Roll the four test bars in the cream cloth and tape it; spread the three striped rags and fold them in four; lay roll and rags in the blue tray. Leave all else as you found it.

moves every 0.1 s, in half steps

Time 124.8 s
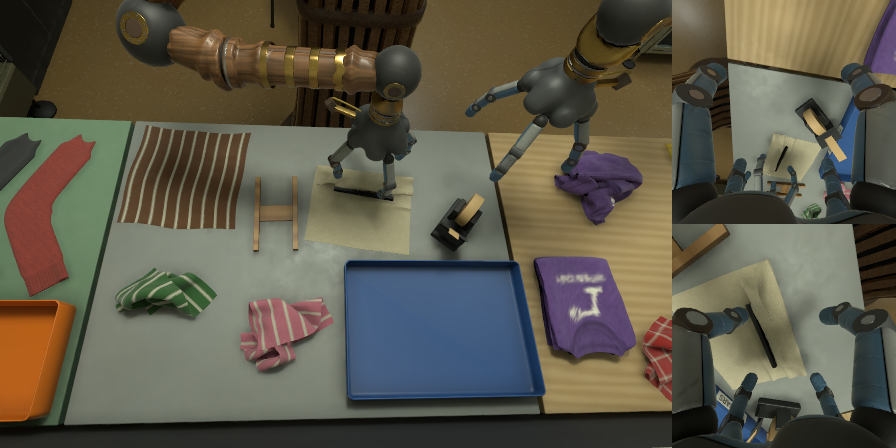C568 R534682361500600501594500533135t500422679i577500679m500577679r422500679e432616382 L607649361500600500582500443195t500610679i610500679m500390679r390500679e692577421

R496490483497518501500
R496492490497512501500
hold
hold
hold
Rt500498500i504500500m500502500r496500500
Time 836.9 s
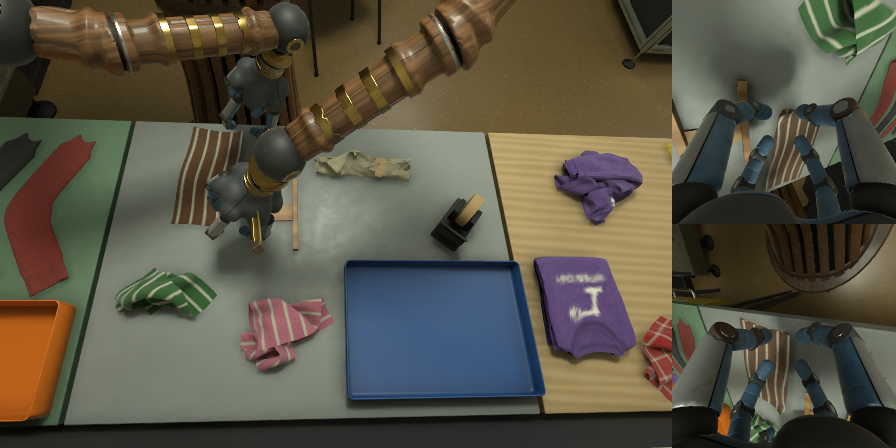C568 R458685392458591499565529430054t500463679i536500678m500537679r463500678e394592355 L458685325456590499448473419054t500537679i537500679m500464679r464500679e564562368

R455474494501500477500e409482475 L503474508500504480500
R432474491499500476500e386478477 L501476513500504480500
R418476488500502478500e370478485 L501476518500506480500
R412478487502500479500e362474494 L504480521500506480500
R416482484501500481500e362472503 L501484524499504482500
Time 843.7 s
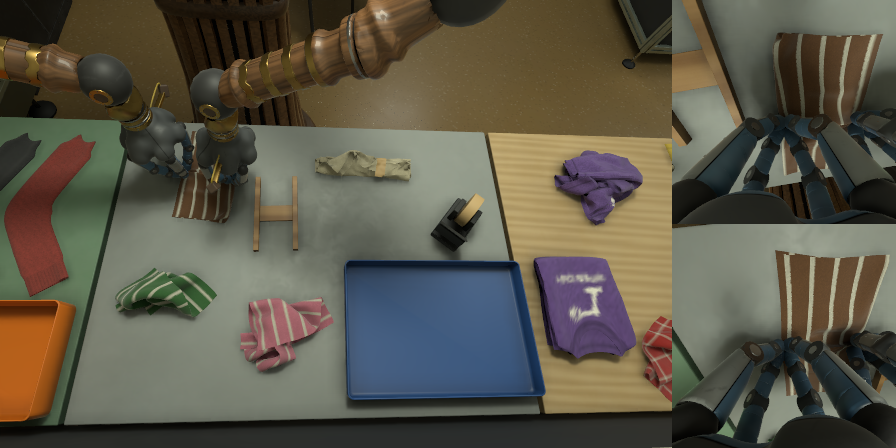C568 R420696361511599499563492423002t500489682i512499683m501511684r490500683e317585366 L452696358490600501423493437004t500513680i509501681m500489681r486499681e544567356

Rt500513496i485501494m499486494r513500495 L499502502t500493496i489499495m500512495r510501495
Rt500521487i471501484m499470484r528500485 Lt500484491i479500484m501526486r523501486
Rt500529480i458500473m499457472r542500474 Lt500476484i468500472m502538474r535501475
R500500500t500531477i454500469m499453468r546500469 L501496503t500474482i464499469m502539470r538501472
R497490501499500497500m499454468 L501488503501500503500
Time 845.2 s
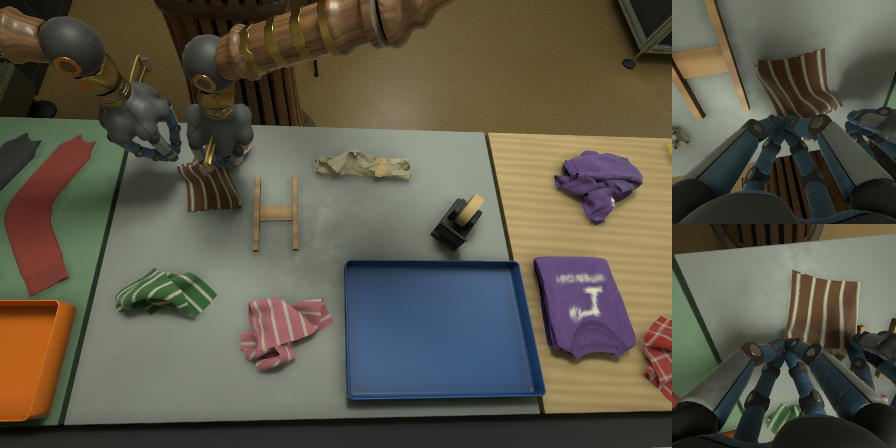C568 R419678363515599501564491423003t500490681i512500682m501513682r489501682e310575365 L451678360486599503424491435001t500512679i508501680m499491681r487499680e550554356

R485460515504498500500t500505497i493501495m500492495r507501496 L485460520505498498500
R476460520506496500500t500505497i492501496m500491495r507500496 L477460523507498499500
R468460524508496501500i491501495m500490494r508500495 L468458530509498499500
R464460528509496499500t500505497 L463460532506496500500
R466466529 L465466531506496500500
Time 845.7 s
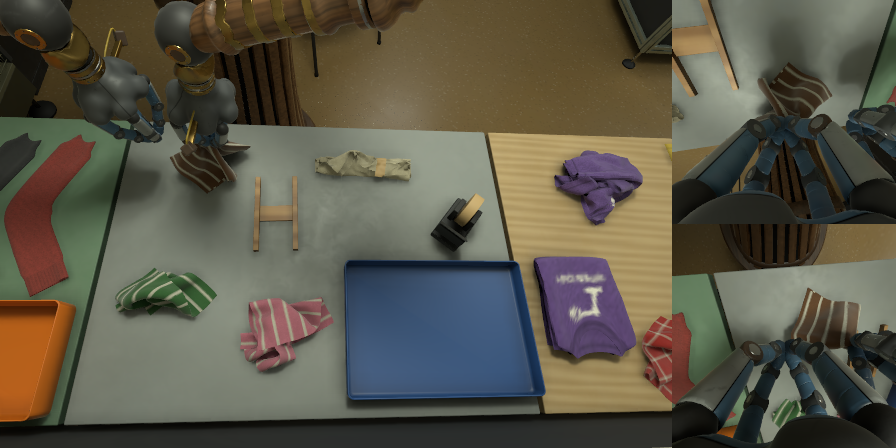C568 R412667368515599507566495425002t500491680i511501681m501513681r489502681e303566368 L444667366486599508426495433001t500512679i508501680m499491681r487499680e546550353

R470474524504498500500t500505497i492500495 L473474528
R483486515 L484486517503500499500
Rr508501496 L495496507
hold
Rt500504497m500491495r507501496
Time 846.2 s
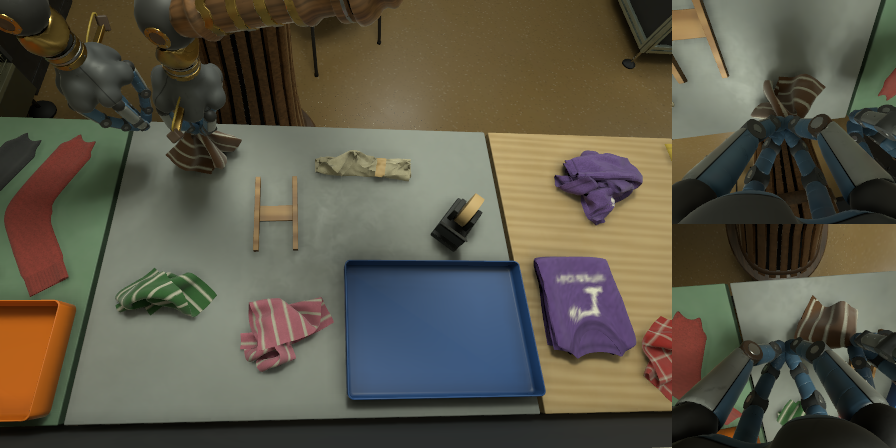C568 R408664372515598509566497425002t500491680i511501681m501513681r489502681e299563371 L440664370487599511427498432001t500512679i508501680m499491681r487499680e543549352

Ri492501496
hold
Rr507500496
Rm501491495
hold
Ri493500496
Rm500492495r506500496
hold
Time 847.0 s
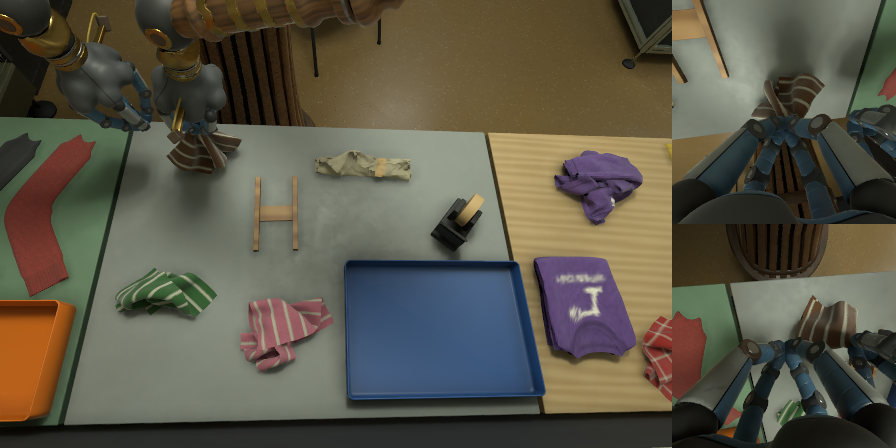C568 R408664372515598509566497425003t500490679i512501680m501513681r489502680e299563371 L441664370487599511427498432001t500512679i508501680m499491681r487499680e543549352

R500500500500498496500t500502498i495500497m500494496r504500497
R495506496498494488500t500491500i507500499m500505499r493501500
R493512491500488480500t500479500i520500499m500520500r479500500e461496536
R492516488499486471500t500476500i526501501m500526501r475501500
R490518483498484469500t500482500i519500500m500519500r481500500
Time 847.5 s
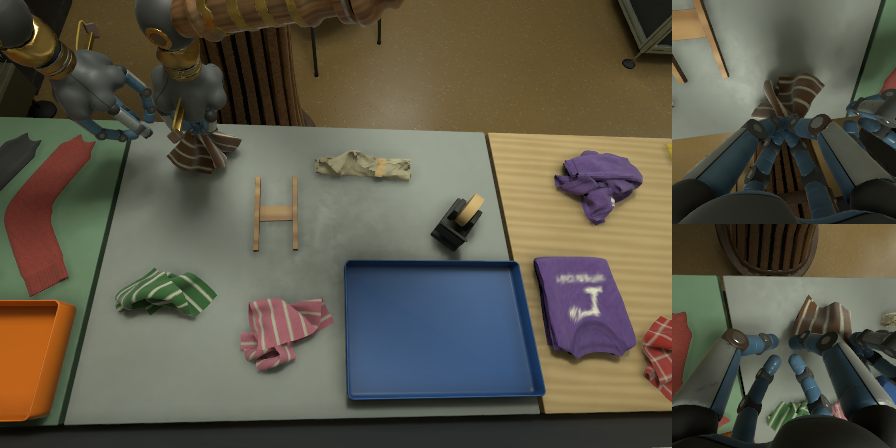C568 R407665370525596510570489430027t500476679i522501679m501523680r478502679e291563378 L441663370487599511427498432001t500512679i508501680m499491681r487499680e543549352

R492518484498484469500t500492500m500508499
R496518483497486471500t500498500i502499499r497499500 L501498503
R502520486498490473500t500501500r500499500
R506520485498492478500i499500500m500499500r501499500
R509520484500492480500i499500500r501499500
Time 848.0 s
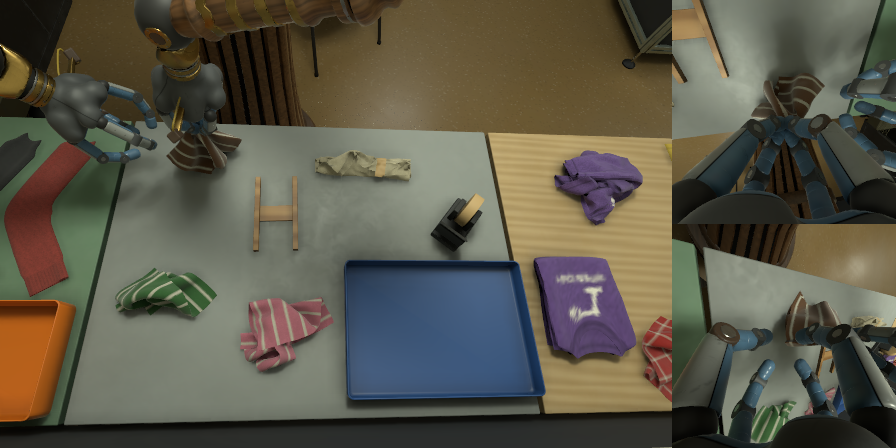C568 R407671365550586513573467440051t500465679i536500679m501536679r465501679e284567390 L440663370487599511427498432001t500512679i508501680m499491681r487499680e543549352

R511520485500492480500t500501500
R514520488500492480500
R516518492500492480500m499499500
R518518494500492480500t500501500i499499500r501499500
R516520498498494484500e510546517
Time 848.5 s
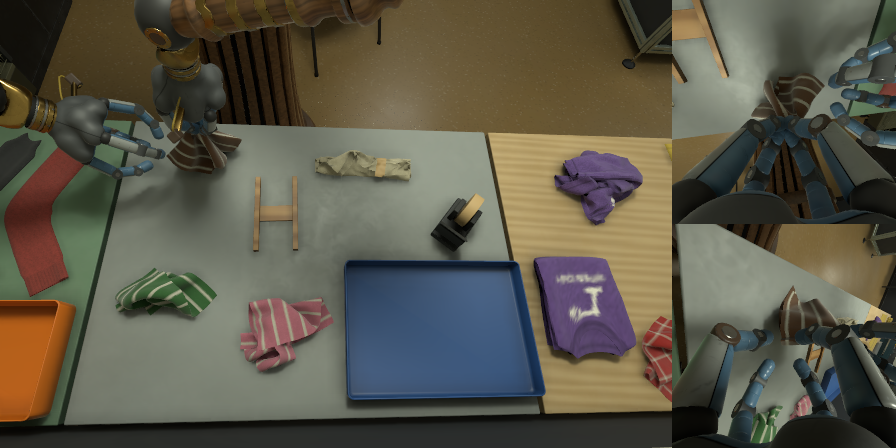C568 R411676361563575518570454446049t500466679i535500679m500534679r465500679e285579396 L440663370487599511427498432001t500512679i508501680m499491681r487499680e543549352

R517520501499496491500e512530503
R518518503
R521518507
R518518508
R518516508
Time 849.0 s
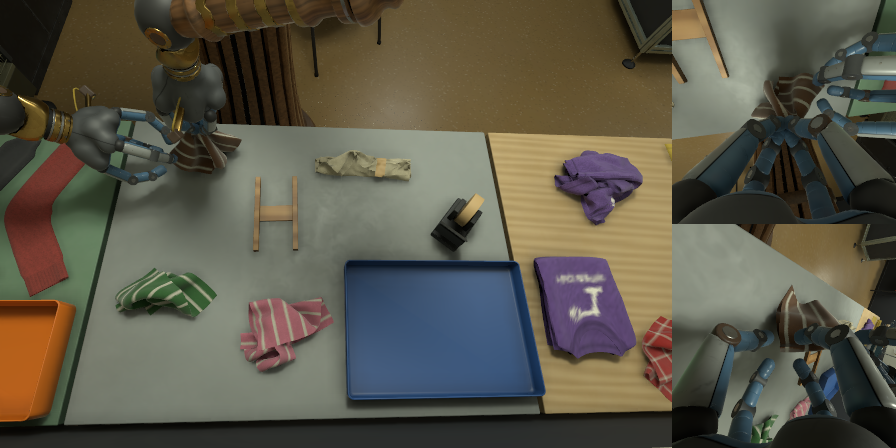C568 R415681362566572519569451447048t500466679i534500679m500534679r466500679e288585395 L440663370487599511427498432001t500512679i508501680m499491681r487499680e543549352

R517514507
R514510508
R510506506
hold
R501500503
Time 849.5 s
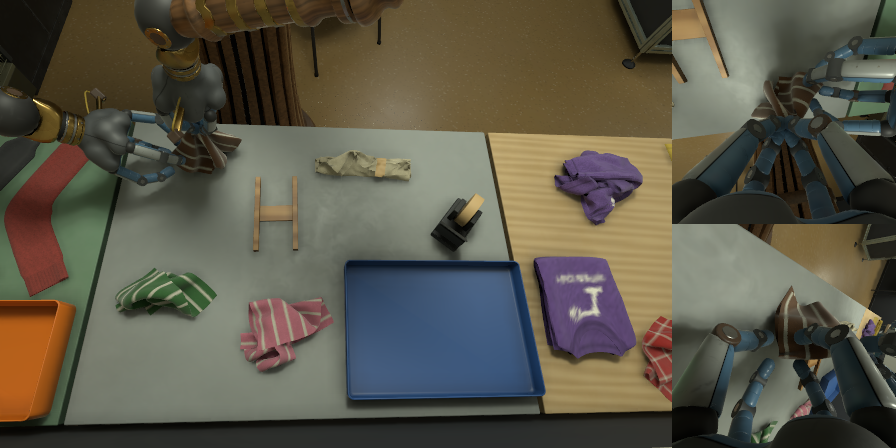C568 R419685363566573519569451447048t500466679i534500679m500534679r466500679e290587394 L440663370487599511427498432001t500512679i508501680m499491681r487499680e543549352

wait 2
Rt500503500i497500500m500496500r504500500
Rt500504500i495500500m500495500r505500500
Rt500504500m500495500r506500500
Rt500504500i495500500m500495500r506500500
Rt500504500i495500500m500495500r506500500
